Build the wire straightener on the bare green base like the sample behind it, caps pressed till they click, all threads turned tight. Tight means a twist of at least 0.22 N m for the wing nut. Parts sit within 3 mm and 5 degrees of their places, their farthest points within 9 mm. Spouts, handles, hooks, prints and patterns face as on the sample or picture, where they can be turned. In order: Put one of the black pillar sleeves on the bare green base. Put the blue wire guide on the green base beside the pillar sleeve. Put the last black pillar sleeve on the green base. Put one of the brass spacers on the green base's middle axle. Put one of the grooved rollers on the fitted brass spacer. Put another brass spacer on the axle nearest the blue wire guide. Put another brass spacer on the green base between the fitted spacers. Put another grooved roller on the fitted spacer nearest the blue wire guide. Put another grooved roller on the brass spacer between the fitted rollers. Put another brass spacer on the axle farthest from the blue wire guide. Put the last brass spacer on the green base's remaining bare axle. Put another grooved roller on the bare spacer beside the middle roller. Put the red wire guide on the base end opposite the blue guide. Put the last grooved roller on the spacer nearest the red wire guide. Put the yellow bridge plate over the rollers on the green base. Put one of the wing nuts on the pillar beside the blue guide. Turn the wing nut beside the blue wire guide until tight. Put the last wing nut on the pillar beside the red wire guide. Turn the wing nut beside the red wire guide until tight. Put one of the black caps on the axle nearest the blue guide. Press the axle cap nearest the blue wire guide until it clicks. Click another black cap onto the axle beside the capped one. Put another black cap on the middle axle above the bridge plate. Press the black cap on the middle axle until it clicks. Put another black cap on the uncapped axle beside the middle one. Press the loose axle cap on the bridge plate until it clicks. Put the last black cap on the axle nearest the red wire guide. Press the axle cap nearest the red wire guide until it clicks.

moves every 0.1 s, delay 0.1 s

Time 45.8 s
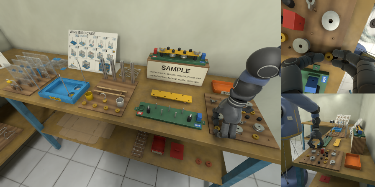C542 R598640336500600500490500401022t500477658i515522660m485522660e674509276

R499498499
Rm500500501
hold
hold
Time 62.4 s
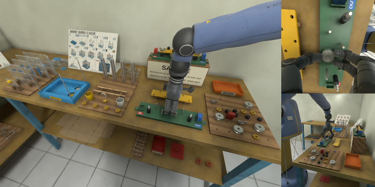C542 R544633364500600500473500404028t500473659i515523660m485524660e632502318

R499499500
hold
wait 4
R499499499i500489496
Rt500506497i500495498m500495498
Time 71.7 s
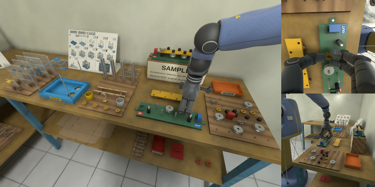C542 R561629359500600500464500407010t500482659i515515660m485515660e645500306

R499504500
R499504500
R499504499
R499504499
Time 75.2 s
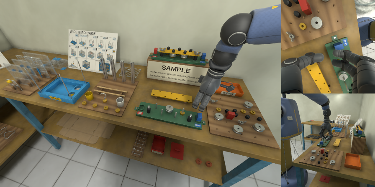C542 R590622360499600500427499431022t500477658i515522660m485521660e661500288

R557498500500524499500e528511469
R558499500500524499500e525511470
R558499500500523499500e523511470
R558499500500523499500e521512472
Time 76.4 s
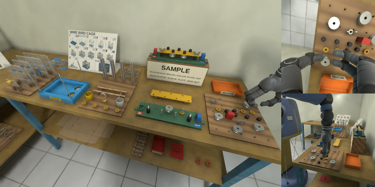C542 R656627360499600500401499517022t500477658i515522660m485521660e684514259

R502519500
R498510500
R498504500
hold
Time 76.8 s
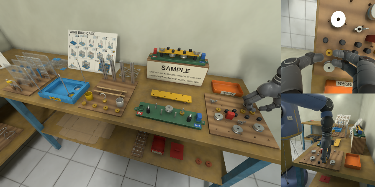C542 R657633360500600500402500519022t500477658i515522660m485521660e685518260

hold
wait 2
R497503498
R496509497
R497512498e501506502
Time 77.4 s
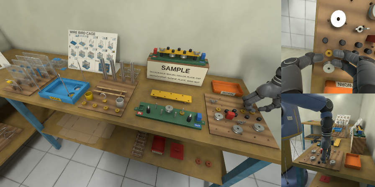C542 R656636360500600500402500519022t500477658i515522660m485521660e685519260

R498512499
hold
R498501499
hold
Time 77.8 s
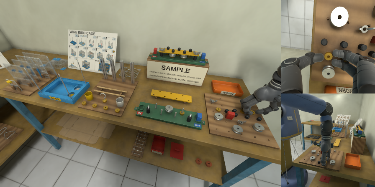C542 R656639360500600500402500519022t500477658i515522660m485521660e685519261

hold
Rt500505500i500496500m500496500
Rt500506500i500495500m500495500
Ri500495500m500495500
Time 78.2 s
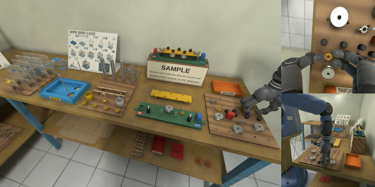C542 R656639360500600500402500519016t500480658i515519660m485518660e685520261

Rt500504500i500495500m500495500
Ri500495500m500495500
Rt500499499i500499499m500499499
Rt500502497i500497497m500497497
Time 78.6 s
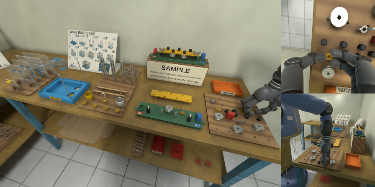C542 R656639360500600500402500519012t500482658i515516660m485515660e685519261

Rt500506496i500495496m500495496
R499497500
R499487500t500508497i500494498m500494498
R497475499
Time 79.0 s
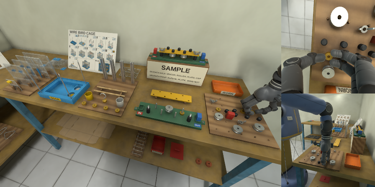C542 R656637360500600500402500519011t500482658i515516660m485515660e685519260

R491462498500495500500
R482454498500488499500t500507496i500493497m500494497e493477498
R465457498500483499500e489474504
R450466497500480500500e487477510
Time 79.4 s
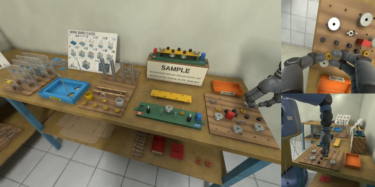C542 R645619359500600501400500500011t500482658i515516661m485515660e682510259

R441481496499479500500e487485516
R437491495499479500500e486489521
R436498495499479500500e485491524
R435498495500479501500e483491526
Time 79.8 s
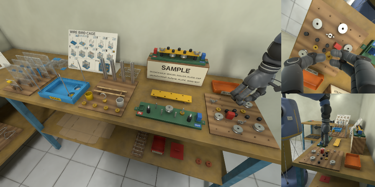C542 R620616357501600500405501470010t500482658i515516661m485515660e676503267

R434499495500479501500e482492528
R434499495500479501500e480493530
R435499495500479501500e477493531
R435499495500479501500e475493532
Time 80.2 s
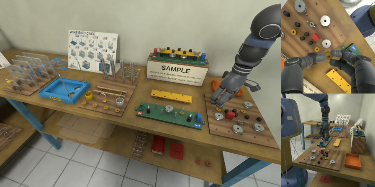C542 R596616356501600500416501445010t500482658i515516661m485515660e666498280

R435499495500479501500e472494534
R435499495499479501500e470494535
R435501495499479501500e467495535
R437503495500479501500e465496534
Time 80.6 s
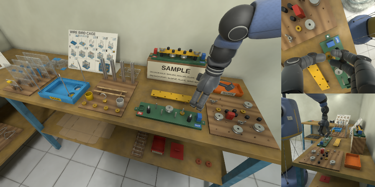C542 R569616354501600500437500422010t500482658i515516661m485515660e652494296

R444507496500481501500
R455511496500485501500
R474516498500491501500
R490517499
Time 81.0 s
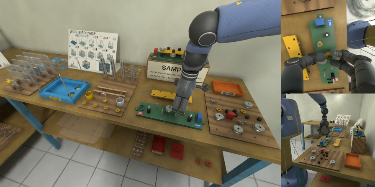C542 R550622353501600500457500410010t500482658i515516661m485515660e640495308

R498512499
R499505499
hold
hold
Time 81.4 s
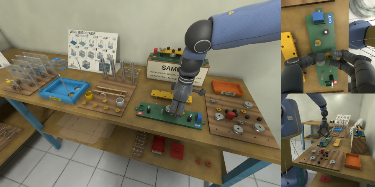C542 R550625353500600500457500410010t500482658i515516661m485515660e640497309

hold
R499499500
R499500500
R499501500
R499502500
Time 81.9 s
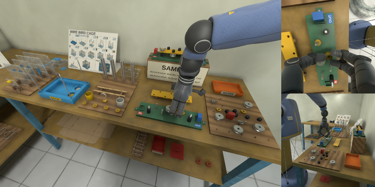C542 R550625353500600500456500410010t500482658i515516661m485515660e640498309

R499503500
R499504500
R498504499
R498504499e500502501
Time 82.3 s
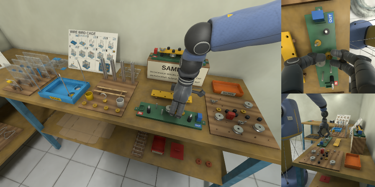C542 R550627353500600500456500410010t500482659i515516660m485515660e640499310

R499505500
R499504500
R499504500
R499504500
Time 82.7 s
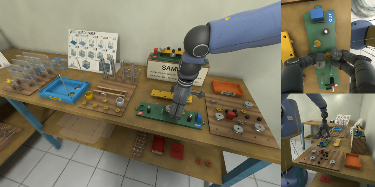C542 R550629353500600500456500410010t500482658i515516660m485515660e640500311

R499504499
R498505499
R498505500
R499504500
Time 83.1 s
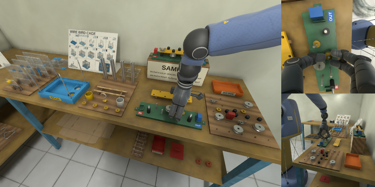C542 R550632353500600500456500410010t500482658i515516660m485515660e640501312

R499503500
R498504499
R498504499
R499504500
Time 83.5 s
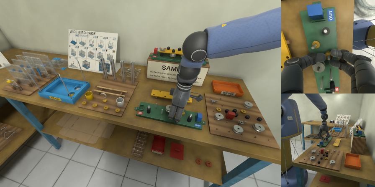C542 R550634353500600500456500410010t500482658i515516660m485515660e640503313

R499504500
R499504500
R498505500
R498505499
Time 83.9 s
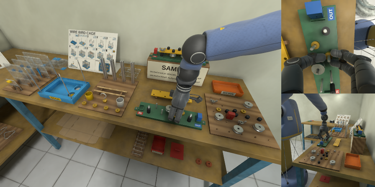C542 R550636353500600500456500410010t500482658i515516660m485515660e640505314

R499505500
R499504500
R499499499
hold
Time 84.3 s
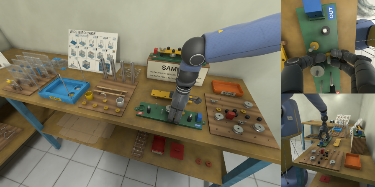C542 R550637353500600500456500410010t500482658i515516660m485515660e640505314

R499499500
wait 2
Ri500493496m500495498
Rt500505497i500494497m500496498
Rt500502499i500498499m500498499
R499498500t500499500i500501500m500501500
Rt500498500i500502500m500502500
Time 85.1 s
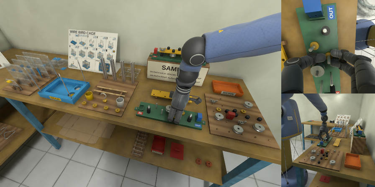C542 R550637353500600500456500410011t500482658i515516660m485515660e640505314

R499496500t500496500i500504500m500504500
R498488499t500495500i500505500m500506500
R499479499t500488501i500512500m500513500
R505470498t500489502i500511500m500512500
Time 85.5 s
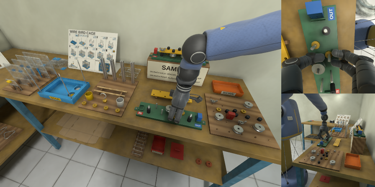C542 R550631353500600500456500410029t500473659i515525660m485525660e640503312

R515465496t500492501
R532474493500499500500t500497500e526486468
R548489491t500499499e536495462
R557498490500498500500e541504459
